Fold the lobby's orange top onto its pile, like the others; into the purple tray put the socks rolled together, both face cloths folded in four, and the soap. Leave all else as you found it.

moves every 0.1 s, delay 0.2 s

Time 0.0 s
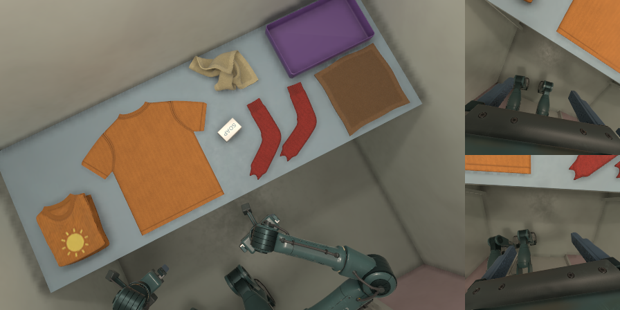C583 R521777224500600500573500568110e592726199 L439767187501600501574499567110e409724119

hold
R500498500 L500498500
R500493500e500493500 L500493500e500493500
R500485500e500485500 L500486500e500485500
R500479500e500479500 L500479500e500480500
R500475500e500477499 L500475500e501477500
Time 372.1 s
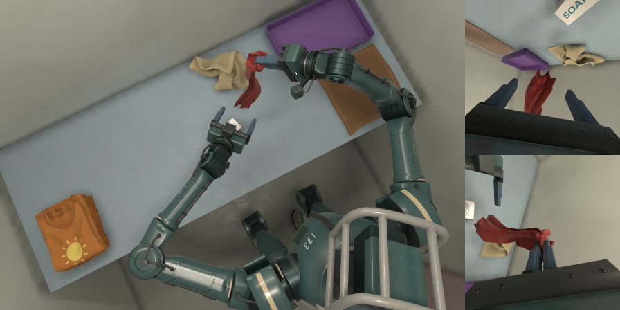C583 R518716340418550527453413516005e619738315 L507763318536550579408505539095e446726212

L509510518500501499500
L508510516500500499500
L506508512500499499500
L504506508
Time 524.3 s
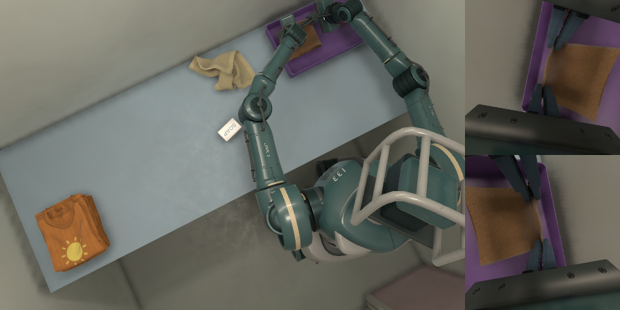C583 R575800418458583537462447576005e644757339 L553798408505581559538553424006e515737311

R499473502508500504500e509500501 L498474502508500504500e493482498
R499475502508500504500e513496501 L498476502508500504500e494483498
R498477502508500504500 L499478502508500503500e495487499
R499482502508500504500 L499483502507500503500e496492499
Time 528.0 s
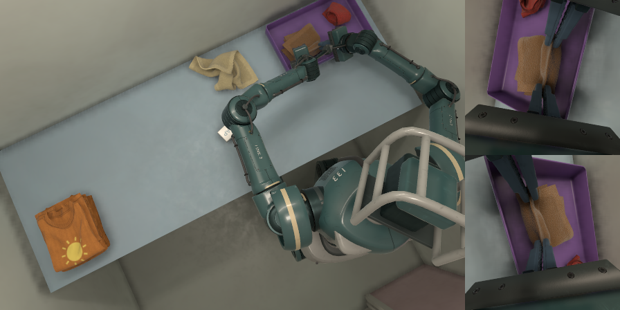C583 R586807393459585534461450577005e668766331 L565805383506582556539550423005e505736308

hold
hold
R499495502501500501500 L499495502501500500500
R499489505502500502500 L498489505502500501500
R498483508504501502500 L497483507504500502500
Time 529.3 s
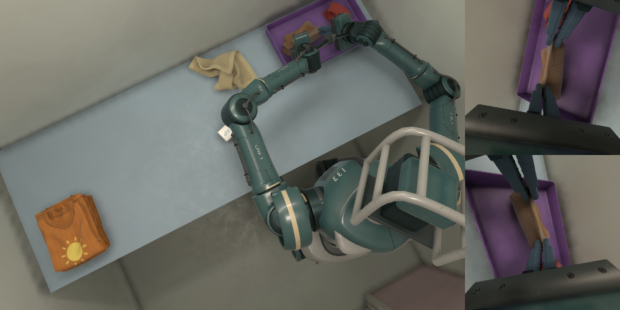C583 R582790403453575546466436569005e667761333 L561788392500573568535564431005e505728308

R493482516506501503500 L493481516506500503500
R492485517506501503500 L492486517506500503500
R491490518505500503500 L491490518506500503500
R490495520505500502500 L490495520505501502500
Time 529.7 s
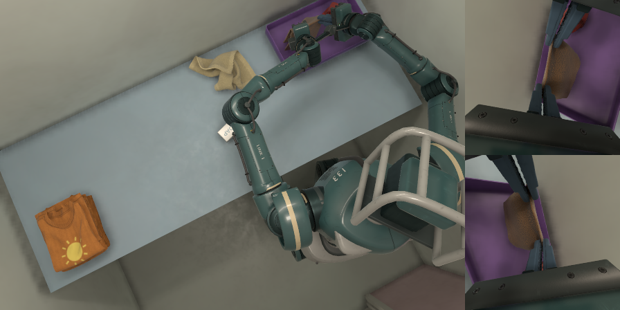C583 R579782410450569553469429563005e663759335 L557781399497567574532571437005e506725308

R489499522504500502500 L489498523504501502500
R488501523503500502500 L488500524503500501500
R489501522503500502500 L489501522503499501500
R492503516503500501500 L492503516503500502500
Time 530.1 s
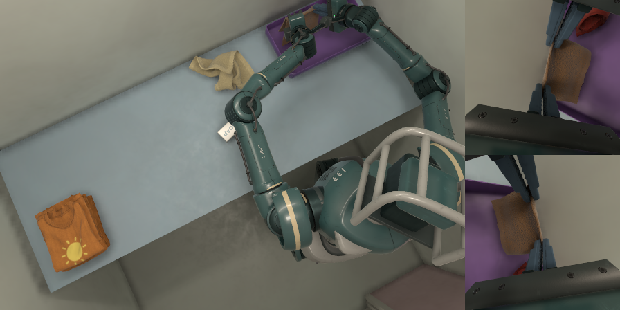C583 R574781419448564556471425559005e656758337 L553779409496562578530575441005e508728309

R496506508503500501500 L497506508e506503502
R500511499501500501500 L500512499e502503501
R504516492499500500500 L504514492
R507513486498500499500 L507514485498500499500
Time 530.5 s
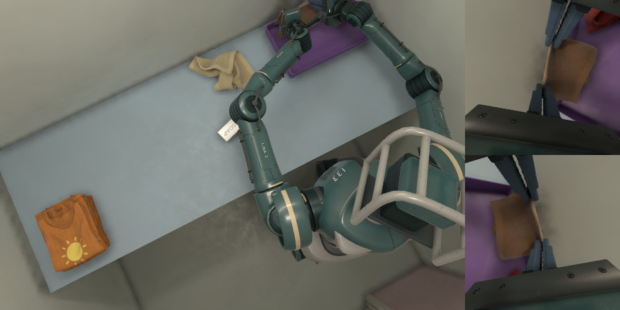C583 R572784423447562558472422557005e652759337 L551782413495560580528577443005e511730310

R509509481497500498500e518503496 L509510481497500498500
R510509479496500498500 L509509480496500498500
R509511481495500498500 L509511481495500498500
R508515483494500497500 L508515482494500497500
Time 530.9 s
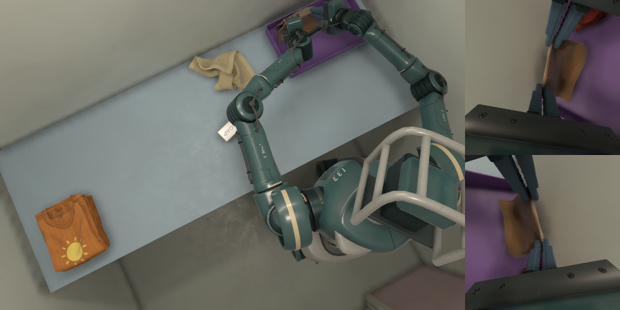C583 R576789416449565556470425560005e659762335 L554787405496563577530575440005e508731309

R507518484494500497500 L507518484494500497500
R506519485494500497500 L506519485494500497500
R506518486494500497500 L506518485494500497500
R506516486493500496500 L506516486493500497500e500502500
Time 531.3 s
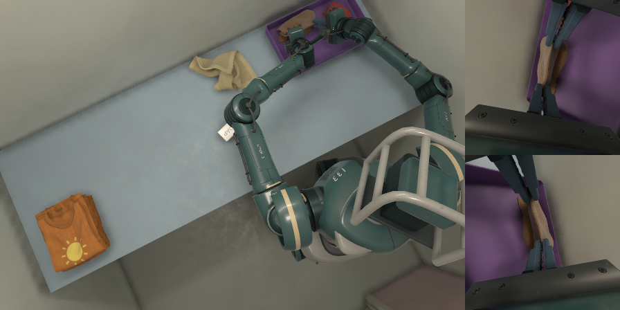C583 R579796409451572550468432566005e663764334 L557794398499570572533568434005e507733309

R506514487493500496500 L506514487493500497500
R506512488493500496500 L506513488493500496500
R505512488493499497500 L505513488493500496500
R505510490494499497500 L505510489493500497500
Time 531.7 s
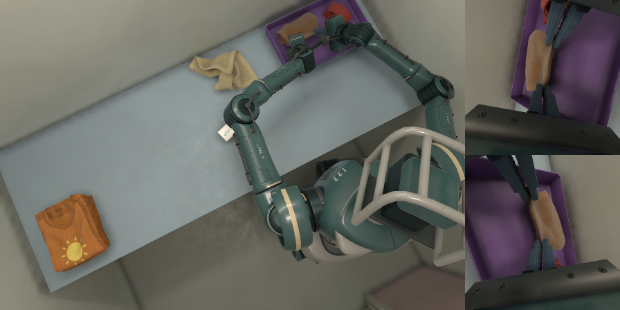C583 R582802403456579542464441572005e664764333 L560801392503577564536559428005e506735308

R505508491494500497500 L505507491494500497500
R503506494495500497500 L504505494496500498500
R502504496497500498500 L501504496497500498500
L501502497
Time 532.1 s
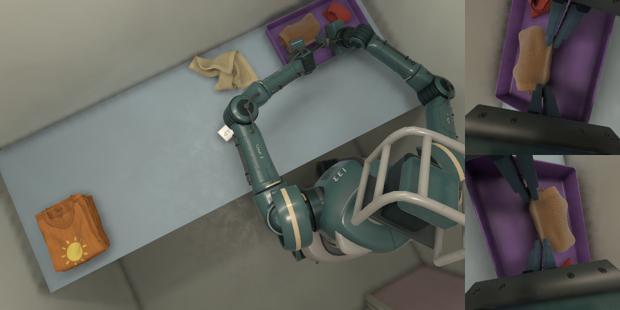C583 R583806399459584535462449577005e664764333 L562804388506581558538552423005e506736308

R501500499499500500500
R500500500
hold
hold
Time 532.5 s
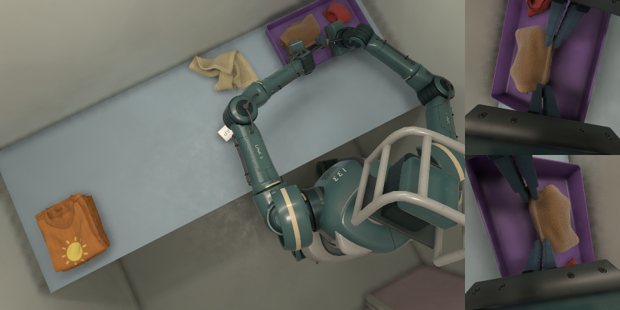C583 R584806398459585534461450578005e664764333 L562805388507582556539550423005e506736308

hold
R500491500499500499490 L500491501499500500490
R500480500 L499481501498500499500
R499470500497500498500 L499471500496499499500
R499466499496500497500e496490505 L499465499495499498500e498480499
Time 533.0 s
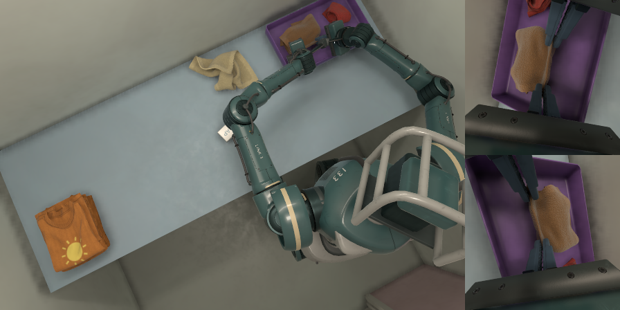C583 R584804398460585533461451578005e664762334 L562802388507583556539549422005e505734308

R499464499496500497500e493481510 L499463500495500498500e498479498
R499464497495500497500 L499463498495500498500e499482499
R499461494494500497500 L499461493494500497500e496482497
R499460488492500496500 L499460488493500496500e493482495
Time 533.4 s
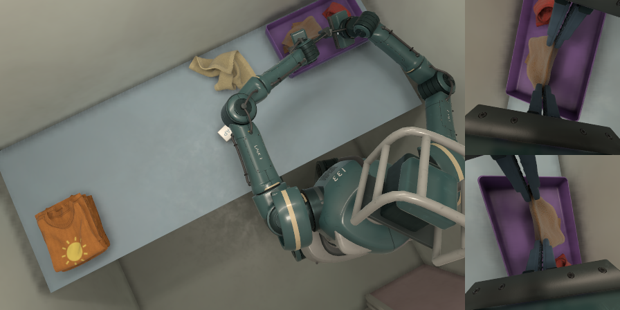C583 R583789398463588529460456580005e661754338 L562787388509586550540543419005e504726307

R499462481492500496500 L499462482492500496500e491482493
R498466476492500496500 L499467477492500496500e490482492
R498478474492500496500 L498478474492500496500e487488491
R496489473493500496500 L496489473492500496500
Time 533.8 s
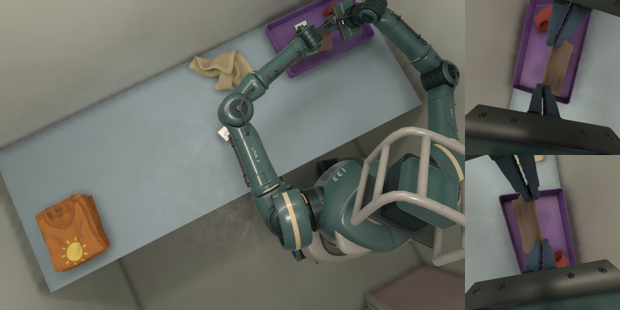C583 R582772392467592519458467585005e657745340 L561771381514590541542532415005e500718305

R494498470494500496500 L494497470493500497500
R493500467494500497500 L493500467494500497500
R491501463494500497500 L491500463494500497500
R490500461494500497500 L490501461494500497500
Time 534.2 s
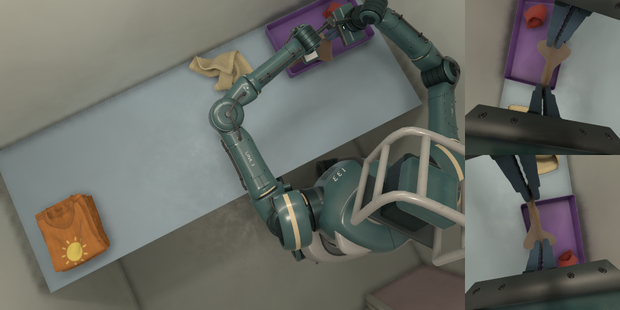C583 R580768379472596510456478587005e656744341 L559766369518593532544522413005e492717300

R490501459494500497500 L489501459494500497500
R490501457494500498500e496498501 L490501457493500497500e477499480
R491501457494499498500e498492501 L491501457493500497500e479498479
R493500459494499497500e498494501 L493501458494500497500
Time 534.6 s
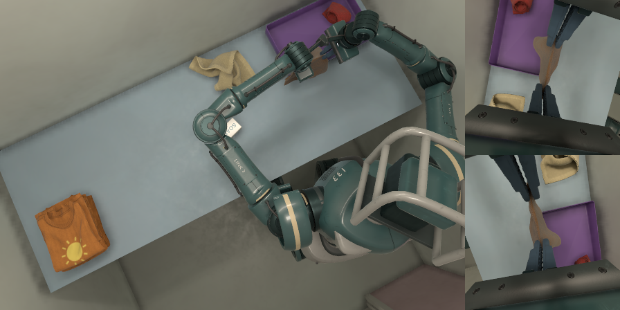C583 R576768362476597502456487589005e654745341 L555766352522594524545512411005e481717291

R495501460493500497500e496490502 L495501460494500497500
R498503461493500497500e499493501 L497502462493500497500
R500505462493500497500e497500500 L499504462493500497500
R501507462493500497500e496505500 L501507462493500497500
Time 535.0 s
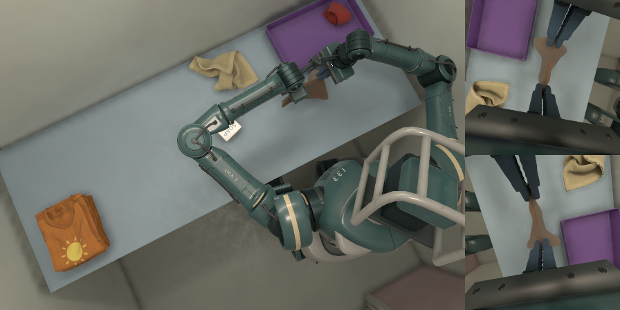C583 R573769344480598493455497589005e653742341 L552767334526595516545503411005e474718283

R501511462493500496500e496507500 L502511461493500497500
R502512463493500496500e494510499 L502512462493500497500
R503513466494500497500e495512498 L503513465493500497500
R504513470494500498500e498511498 L504513469494500497500
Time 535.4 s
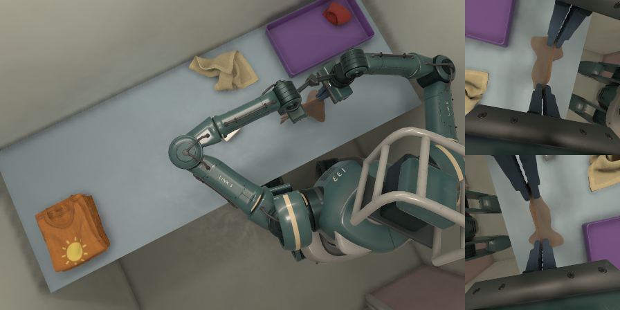C583 R573772327485598484456508589005e651745341 L552770317531595507545492411005e469720277

R504510476495500498500 L504510476495500497500
R503507483496500498500 L502507483496500498500
R501504491 L501504491
hold
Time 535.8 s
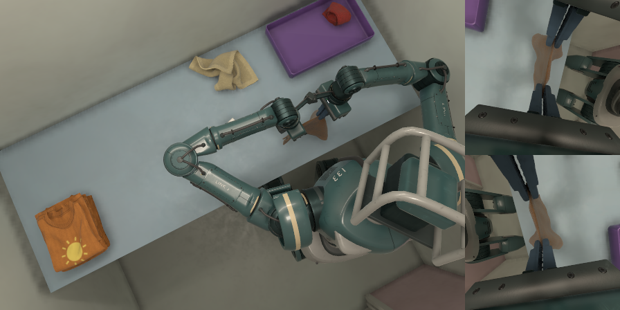C583 R574777315488597477456516588005e650748341 L554775305535594500545484412005e466723273

hold
hold
hold
hold
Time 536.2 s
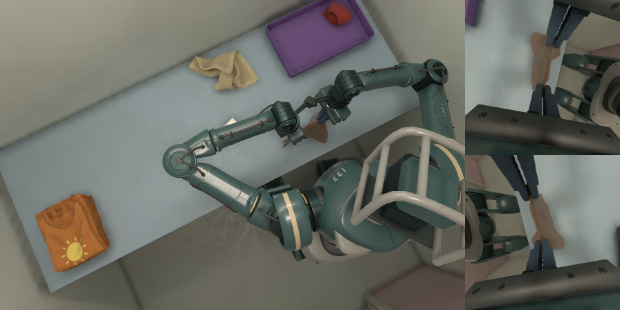C583 R575778314489596476456517588005e650749341 L554776304535594499544483412005e466723273

hold
hold
hold
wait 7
R497505505 L497505504
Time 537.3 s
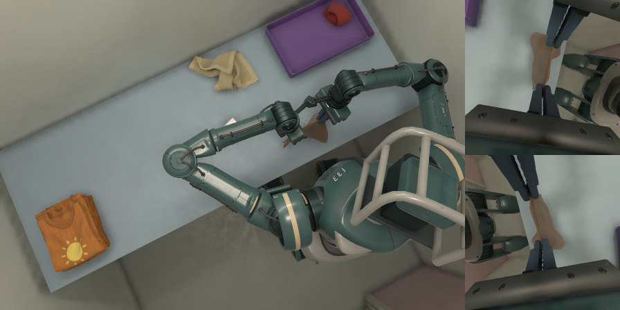C583 R574778314489596476456517588005e650749341 L554776304535594499544483412005e466723273

R494510510500499500500 L494511509
R491515515 L490516515
R488518518 L488519518
R487520520 L487521519
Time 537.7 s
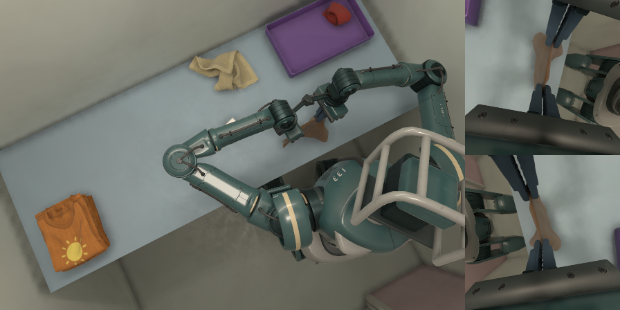C583 R572782318489596475455517588005e649750340 L551780307535594499544482412005e466726273

R487520521501500501500 L486521520501500500500
R487520521502500501500 L487520521502500501500
R487519521503500501500 L487520521503500501500
R486519521503500502500 L487520521503500501500
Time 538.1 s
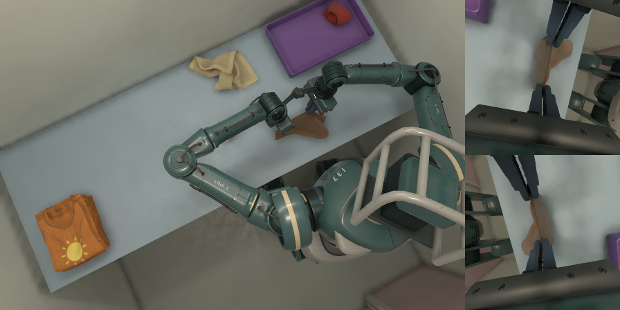C583 R567791327489597477455516588005e646754340 L546789316534594500545484412005e465731273

R486519521503500502500 L486519521503500502500e502504504
R486518522503500502500 L487518522503500502500
R486517523504500502500 L487518523504500502500
R486517523504500502500 L486518524504500502500
